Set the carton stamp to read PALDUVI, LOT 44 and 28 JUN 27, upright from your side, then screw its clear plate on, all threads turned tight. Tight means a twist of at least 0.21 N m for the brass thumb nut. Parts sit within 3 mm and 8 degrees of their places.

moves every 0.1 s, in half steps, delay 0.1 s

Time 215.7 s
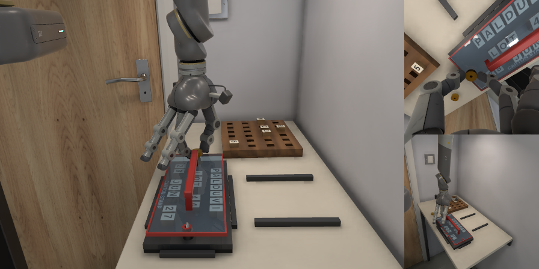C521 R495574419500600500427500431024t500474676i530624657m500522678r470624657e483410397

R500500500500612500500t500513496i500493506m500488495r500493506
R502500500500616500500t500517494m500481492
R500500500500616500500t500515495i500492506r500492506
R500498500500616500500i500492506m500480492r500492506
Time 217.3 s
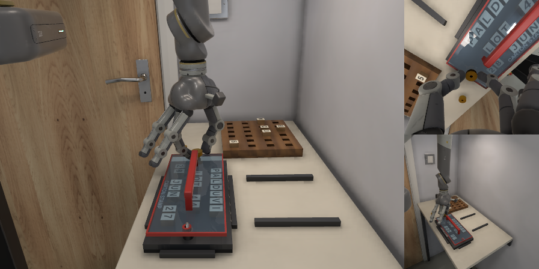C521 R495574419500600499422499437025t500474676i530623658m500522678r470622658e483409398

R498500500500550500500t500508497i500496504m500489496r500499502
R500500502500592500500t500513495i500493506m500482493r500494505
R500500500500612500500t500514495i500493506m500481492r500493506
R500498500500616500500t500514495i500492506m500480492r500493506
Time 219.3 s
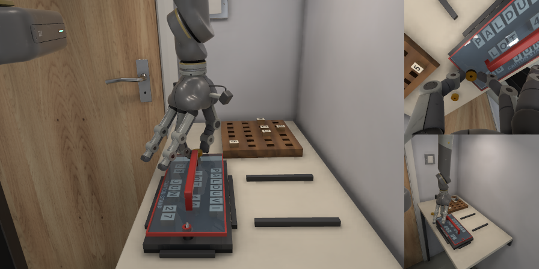C521 R495574419500600500427500431025t500474676i530624658m500522678r470624657e483410396

R500500500500610500500t500515495i500493506m500480492r500493506
R500498500500616500500i500492506m500482493r500492506
R500498500500616500500i500492506m500482493r500492506
R500498500500616500500i500492506m500481493r500492506
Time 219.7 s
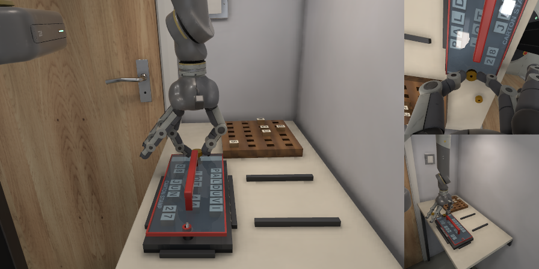C521 R494574419500600500400500502021t500476675i530618663m500521677r470618663e481409403

R502498500500606500500t500507498i500498502m500489497r500498502
R502498500500586500500t500501500i500503498m500499500r500503498
R502498500500560500500t500498500i500505496m500501500r500505496
R502500500500526500500t500497500m500502499
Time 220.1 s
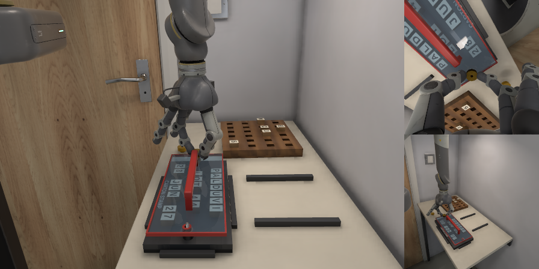C521 R494574419500600500432500573022t500476676i530613666m500522678r470613666e479408408

hold
R500500500
hold
Rm500499500
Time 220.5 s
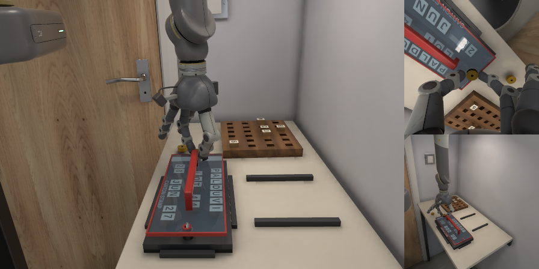C521 R495574419500600500441500581028t500474676i530617663m500524677r470617663e479408409

hold
hold
Rm500498500
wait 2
R498500500500452500500
R498500500500402500500
R500500500500386500500
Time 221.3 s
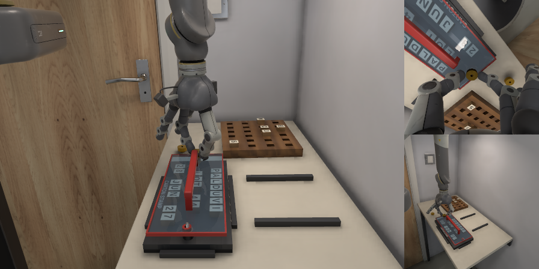C521 R494574419500600500422500562027t500473676i530617663m500523678r470617663e480408407

R500500500500384500500i500503498m500501500r500503498
R500500498500386500500
R500500498500386500500t500504500i500507494m500497500r500507494
R500498500500388500500e507504472
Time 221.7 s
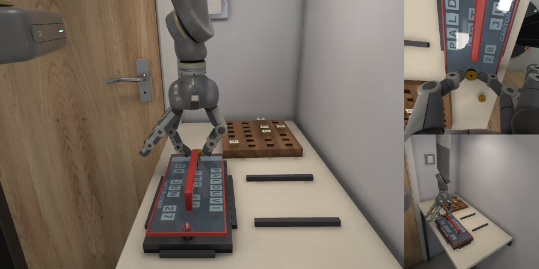C521 R494574419500600500401500488027t500473676i530620661m500524678r470620661e482409401

R500498500500398498500t500499500i500503497
R500500500500452498500t500502499m500497499r500502498
R500500500500516500500t500507497i500499501m500490496r500499501
R500500500500570500500t500513496i500496504m500484494r500495504
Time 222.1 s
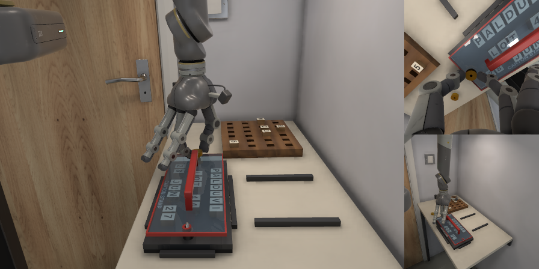C521 R494574419500600500429500429025t500474676i530622660m500521678r470622659e483409398

R500500500500602500500t500513495i500493506m500482493r500492506
R500498502500614500500t500513496i500491507r500491507
R500498500500616500500i500492506m500482493r500492506
R500498500500616500500i500493505r500492505
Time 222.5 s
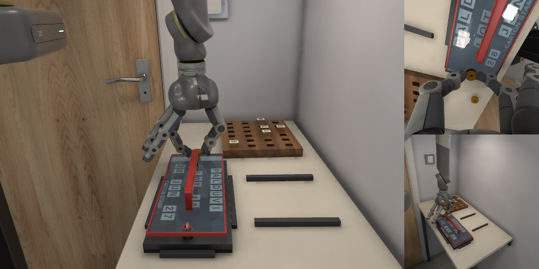C521 R494574419500600500400500490021t500476675i530615665m500520677r470615665e481409403

R500498500500612500500t500510497i500497502m500485495
R500498500500596500500t500504499i500501499m500494498r500501499
R500498500500576500500t500499500i500504497m500501500r500506496
R500500500500544500500t500498500m500502500
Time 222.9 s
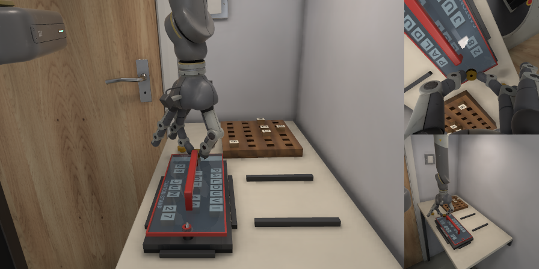C521 R494574419500600500426500568021t500476675i530610669m500521677r470608670e479408408

hold
R500504500
R500506500
Rt500500499
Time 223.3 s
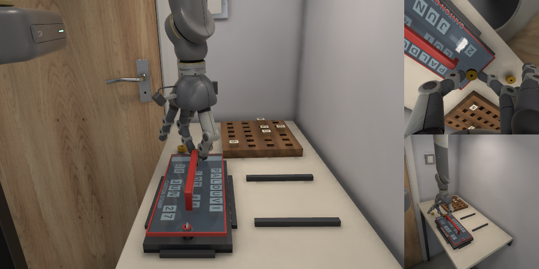C521 R494574419500600500441500581026t500474676i530613666m500523678r470613666e479408410

Rm500499499
hold
hold
R500498498500456500500
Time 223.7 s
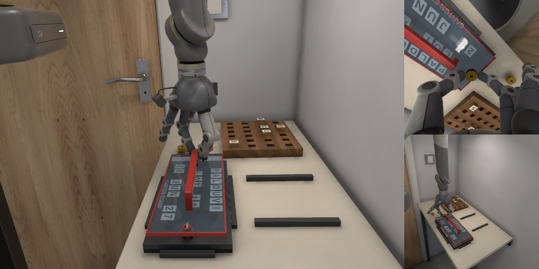C521 R494575420500600500441500581026t500474675i530613666m500523677r470613666e479408410

R500496498500412500500
R500498500500396500500
R500500500500396500500
R500500500500398500500m500499500
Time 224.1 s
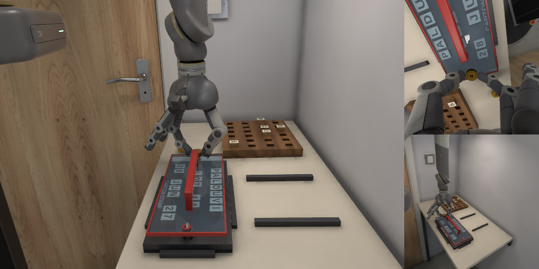C521 R494574419500600500404500529027t500474675i530613666m500523677r470613666e480408407

R500500498500398500500t500501500i500511491m500497499r500511491
R500500498500398500500t500510497i500506495m500483494r500506495
R500500500500406500500t500519493i500499500m500471487r500497502
R500498500500444500500t500522491i500492506m500468485
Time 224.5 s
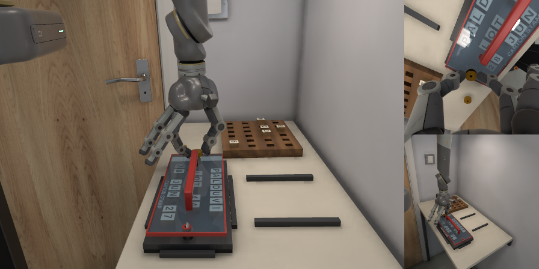C521 R494575419500600500412500452022t500475674i530620661m500520676r470620661e482409400

R500498500500482500500t500522491i500492506m500468485r500492506
Ri500492505r500492505
R500498500500510500500i500492505r500492505
R500498500500550500500i500492505r500492505e493496520
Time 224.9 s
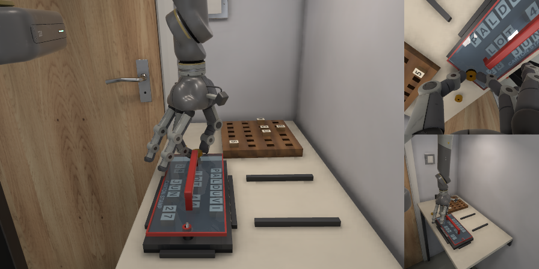C521 R494574419500600500421500439020t500476674i530609669m500519676r470609668e483410397

R500500502500592500500i500492505r500492505
R500498502500610500500i500492505r500492505
R500498500500604500500
R500500498500564500500
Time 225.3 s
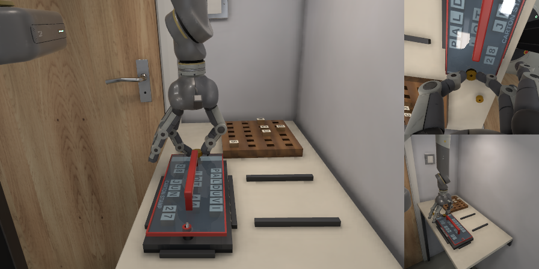C521 R494574419500600500400500502019t500477674i530600674m500519676r470600674e481409403

hold
hold
hold
R500500500500538500500
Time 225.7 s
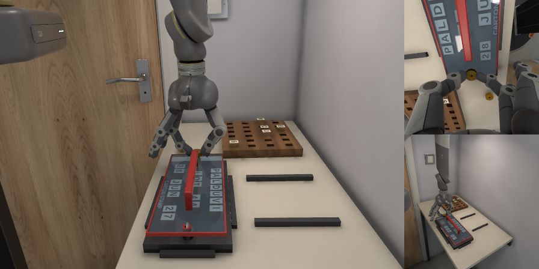C521 R494574419500600500402500520019t500477674i530598675m500520676r470598675e480408405

R500500500500578500500
R500500500500590500500
R500500500500584502500
R500500498500552502500
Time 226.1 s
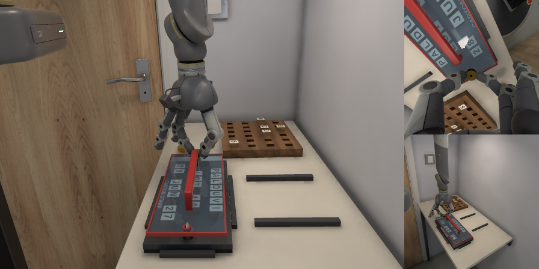C521 R494574420500600500427500568019t500477674i530598675m500519676r470598675e479408408

hold
R500500500500502500500
hold
Rt500515494m500475489
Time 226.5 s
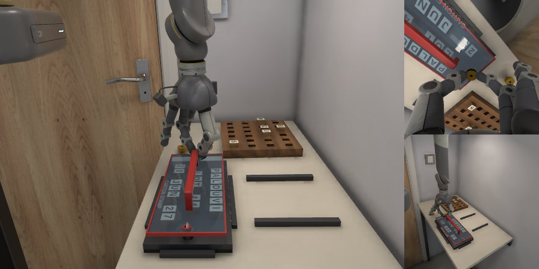C521 R494574420500600500438500578019t500477674i530598675m500520676r470598675e479408408

Rt500505498m500491497
R500500500500500500500t500499500m500501500
R500500498500498500500t500498500m500502500
R500500500500492500500
R500500500500456500500
R500500500500416500500
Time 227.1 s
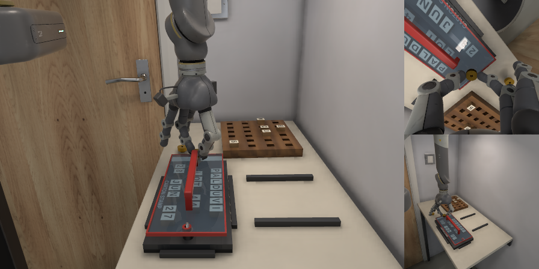C521 R494574419500600500435500576024t500475674i530598675m500522677r470598675e479408408

R500500498500398500500
R500500500502394500500e507502478
R500500500500396500500
R500500500500396500500t500501501i500527481m500503501r500527481
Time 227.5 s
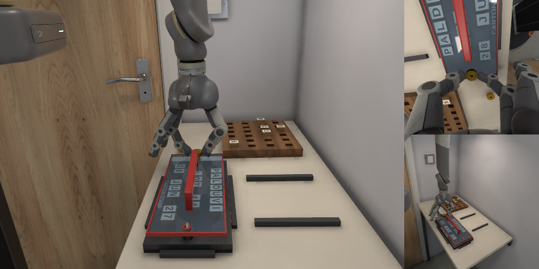C521 R494574419500600500401500513026t500474674i530598675m500523677r470598675e481408404

R500500500500394500500t500501502
R500500498500402500500t500501500i500521485m500496499r500521485
R500500500500440500500t500511496i500501499m500480493r500502498
R500500500t500519492i500493505m500468486r500492506
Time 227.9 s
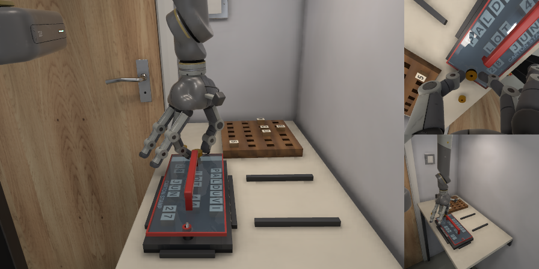C521 R494574419500600500421500438027t500474676i530623659m500524677r470622659e483410397

Rt500521491i500493506m500469485r500492506
R500500500500506500500t500522491i500492506m500468485r500492506
R500500500500532500500i500492506r500492505
R500500502500560500500i500492506r500492505
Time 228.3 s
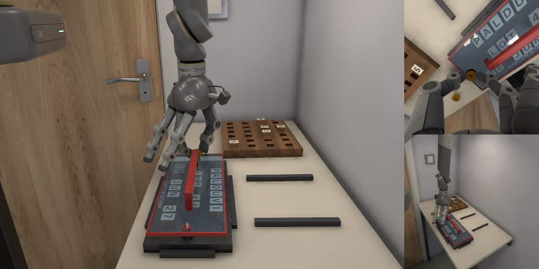C521 R494574419500600500424500435020t500477674i530614666m500519676r470614666e483410397

R500500502500572500500i500492505r500492505
R500500500500570500500r500492505
R500500500500544500500i500498501r500492505
R500500500500516500500t500521492i500496502r500491504
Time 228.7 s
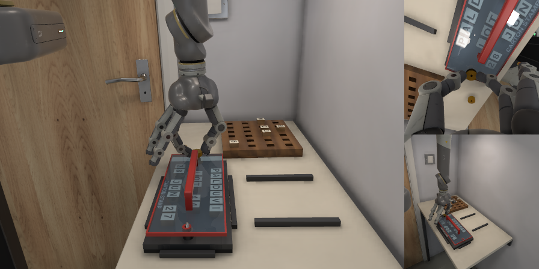C521 R494574419500600500402500479020t500477674i530605672m500520676r470604672e481409401

Ri500495502r500492504
hold
R500500500500504500500i500495502
R500502500500514500500i500495502
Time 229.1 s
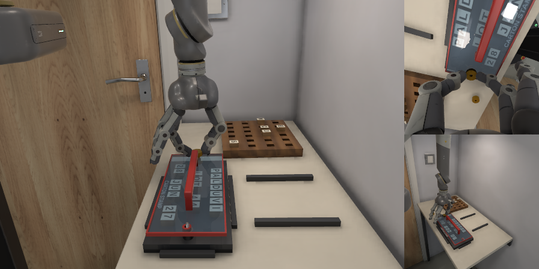C521 R494574419500600500402500481020t500476675i530600674m500520676r470596676e481409402

R500502500500524500500
R500500500500518500500
Rt500516494m500475489
R500502500500494500500t500506498i500501500m500491497
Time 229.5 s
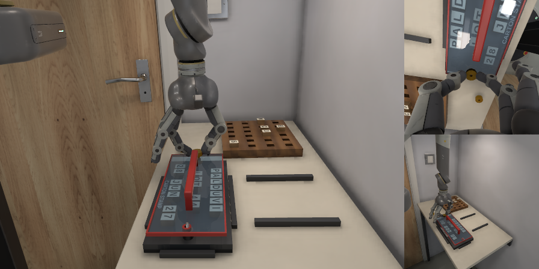C521 R494574419500600500400500491021t500476675i530596675m500520676r470595676e481408403

R500502500500486500500t500499500m500501500
R500500500500490502500t500498500m500502500
R500496500t500497500m500503500
R500486498500502500500t500497500m500503500
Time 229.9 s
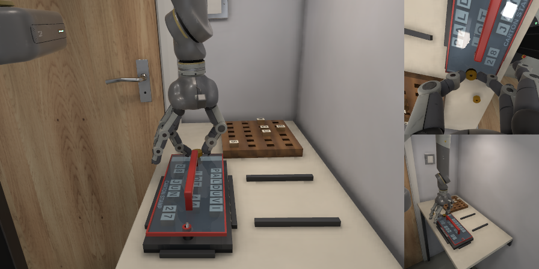C521 R494574419500600500401500483024t500475675i530597675m500522677r470595676e481409401

R500474500500504500500t500497500
R498462508500516500500i500511494m500503500r500512494
R495456516500532500500t500498501i500517490m500504501r500519489
R489460526500556500500t500498501i500516490r500520488
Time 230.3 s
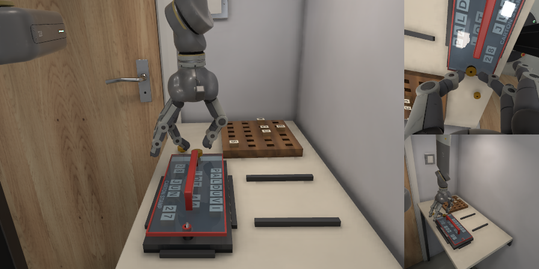C521 R494569420500600500401500489030t500471675i530599675m500525677r470597675e479405397

R484468537500578500500t500498501i500516489r500516489
R482480545500592500500i500512490r500512491
R482488549500602500500t500499500i500509493m500501500r500508493
R480494549500604500500i500505496r500505495
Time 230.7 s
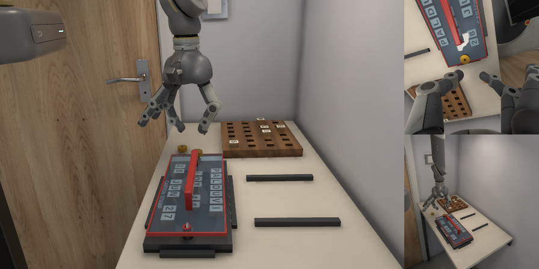C521 R490561429500600500415500553035t500470676i530620660m500528678r470620661e470398406

R482500549500604500500r500503497
R482510549500604500500
R480522547500604500500
R480536545502598500500
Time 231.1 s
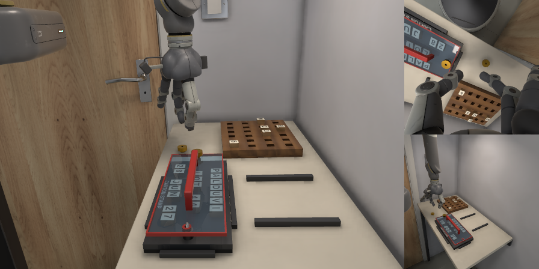C521 R487562439500600500471500596037t500469676i530625657m500529678r470624657e466398417

R484548541502586500500
R489552530500562500500
R493550518500538500500
R496540508502520500500
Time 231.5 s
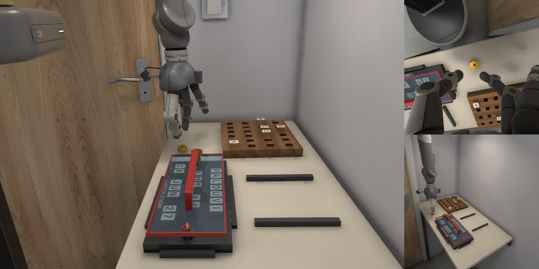C521 R483572448500600500535500594037t500469676i530624657m500529678r470624657e465406432

R498526502
R500512498
R498502500500498500500
hold
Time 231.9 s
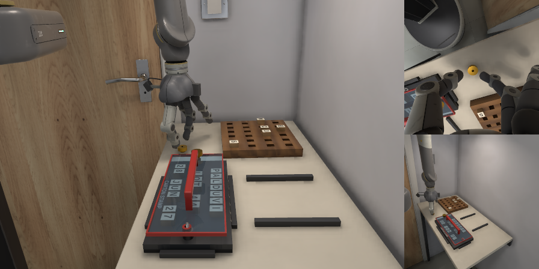C521 R483578449500600500543500590037t500469676i530624657m500529678r470624657e468412436

R500500500
hold
R502512502
R500522506
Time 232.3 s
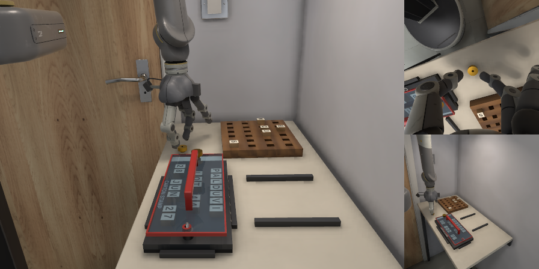C521 R483578449500600500543500590037t500469676i530624657m500529678r470624657e468412436

R500522506
R500518502
R500514500
R500510498t500504500m500497500
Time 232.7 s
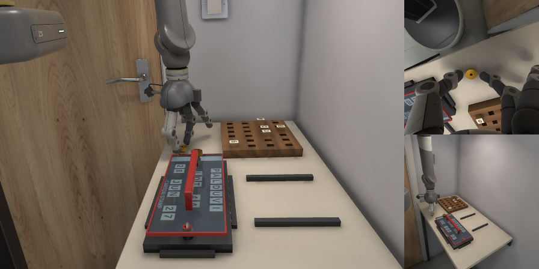C521 R483583450500600500543500590037t500469676i530624657m500529678r470624657e470417439

Rt500505500m500496500
R500500500
Rt500505500m500496500
Rt500505500m500496500
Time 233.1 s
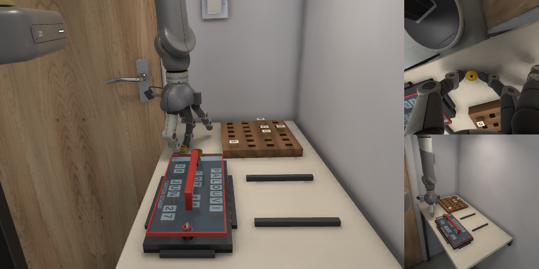C521 R483584450500600500543500590030t500473676i530624657m500525678r470624657e470417439

Rt500505500m500496500
Rt500501500m500496500
Rt500502499m500497499r500499501
Rt500504498i500497503m500493497r500497503
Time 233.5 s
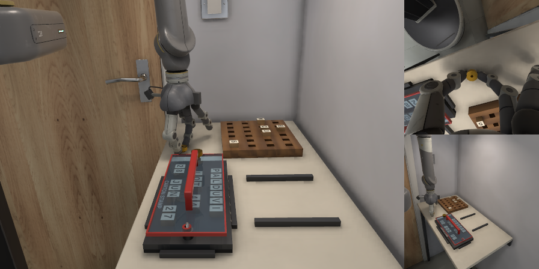C521 R483584450500600500543500590024t500476676i530624657m500523678r470624657e470417439

Rt500506498i500492507m500492497r500493506
Rt500506498i500491508r500492506
Ri500491507r500492506
R500498500i500491506r500492506
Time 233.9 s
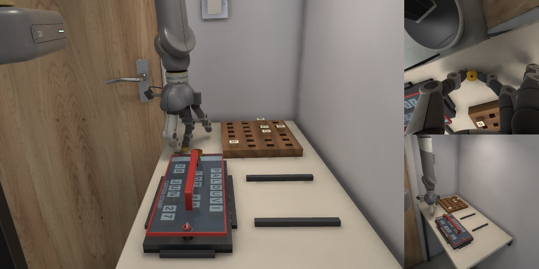C521 R483584450500600500543500590022t500477676i530617664m500522677r470617663e470417439

R500486500i500493505r500492505
R500472496i500492505r500492505
R501456482i500492505r500492505
R504442464500502500500m500492498r500492504
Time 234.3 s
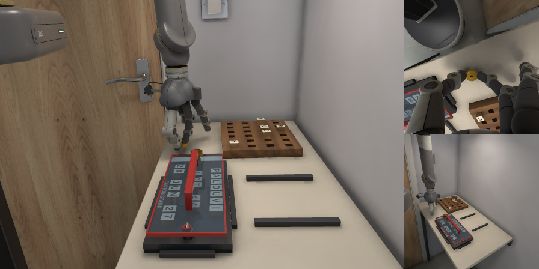C521 R483580449500600500543500590022t500477675i530607670m500522677r470608669e469415437

R507432436500504500500i500495503r500492504
R508432410500506500500i500496502r500493504
R509442394500506500500
R511456386498506502500r500496503
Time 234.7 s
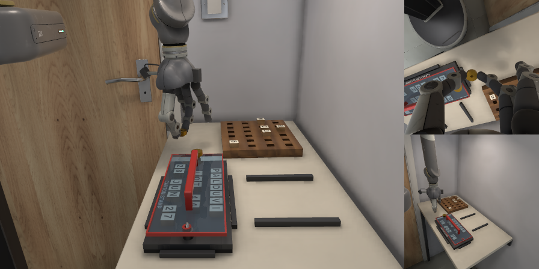C521 R484565433501600501546499589022t500477675i530601674m500522678r470599674e466401423

R513476382498506502500i500498501r500496502
R513494382500506500500
R511502382500506500500
R511500382498506500500
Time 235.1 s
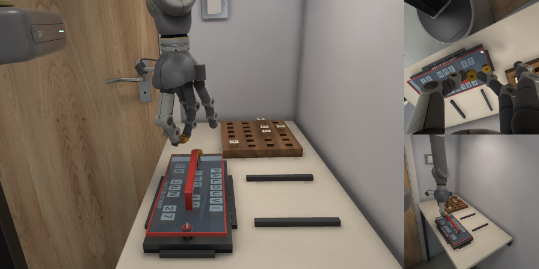C521 R487561407500600501550499587022t500477675i530599675m500522678r470595676e468395402

R513500382498506500500
R511500382498506500500
R511500380498508500500
R511500382500508500500
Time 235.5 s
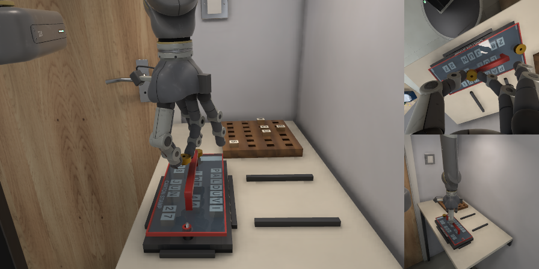C521 R489561380500600500553500585022t500477675i530599675m500522678r470595676e469395381

R511506392500506500500e494510422
R510512404498504500500e499516438
R507520430498504500500e506522452
R504528454
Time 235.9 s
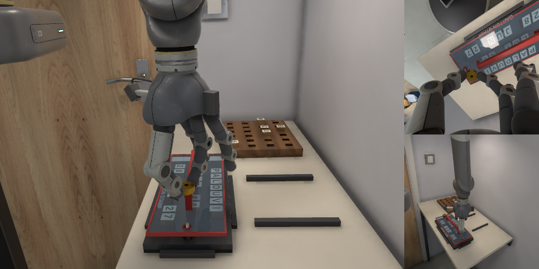C521 R492564356500600501557500582022t500477675i530599675m500522678r470595676e468399360

R503530478498502500500
R500530496
R500524502
R500514500
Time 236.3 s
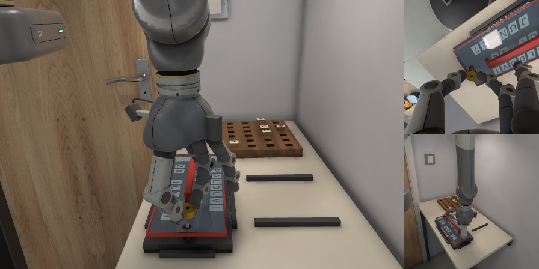C521 R492570354500600500558500581022t500477675i530599675m500522678r470595676e472403358

R498506500
R500502500
hold
hold
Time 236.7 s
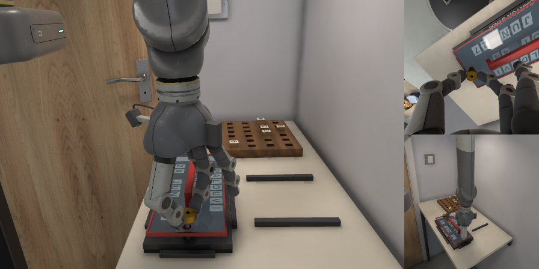C521 R492571353500600500558500581022t500477675i530599675m500522678r470595676e474405358

R498502502
R494506502
R496508502
R498508500
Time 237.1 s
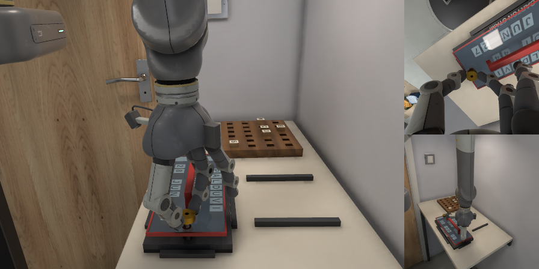C521 R491572354500600500558500581022t500477675i530599675m500522678r470595676e474405358

R500508500
R500506500
hold
hold
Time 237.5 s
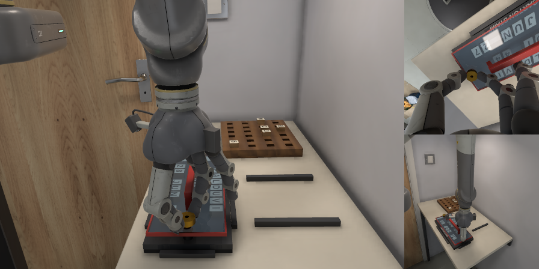C521 R491573354500600500558500581022t500477675i530599675m500522678r470595676e476407358

R500502498500538500500
R502502498500578500500
R502500498500598500500
R500500498500610500500
